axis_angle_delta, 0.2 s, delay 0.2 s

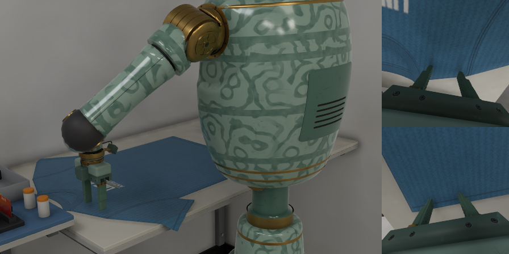R 375 -302 29, 0 0 -100, 100 0 0, 60. L 374 306 29, 0 0 -100, -100 0 0, 60. Base. Camera -793 1041 614, 70 -66 -27, -69 -72 -2

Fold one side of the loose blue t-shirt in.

right position: -0.1 0.0 -0.7
left position: 0.0 0.1 -0.5
base: 0.0 0.0 0.0
